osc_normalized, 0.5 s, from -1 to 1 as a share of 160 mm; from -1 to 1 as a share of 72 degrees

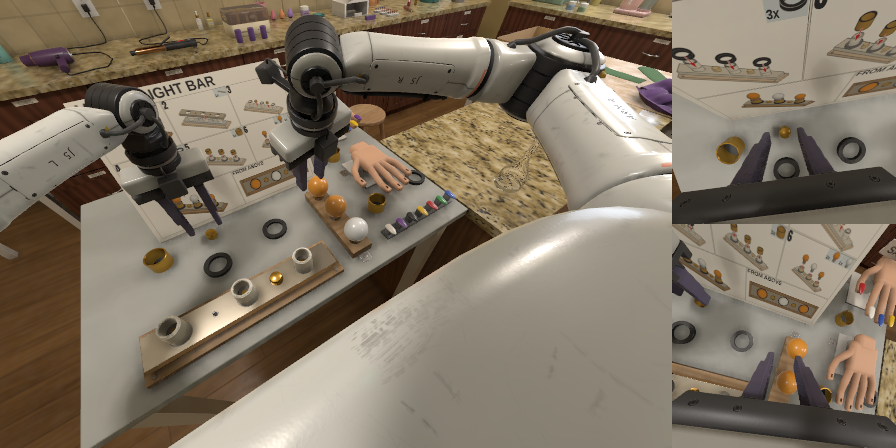R 497 -204 989, 33 -7 -94, 17 -98 13, 37. L 577 33 906, 1 0 -100, 0 -100 0, 49. Base. Head -32 52. Camera 134 -40 1330, 53 -33 -78, -53 -85 0

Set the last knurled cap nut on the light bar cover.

[0.000, 0.000, 0.000, 0.000, 0.000, 0.000, 0.43, -0.013, -0.010, -0.167, 0.000, 0.000, 0.000, 0.24, 0.000, 0.000, 0.000, 0.000, 0.000]
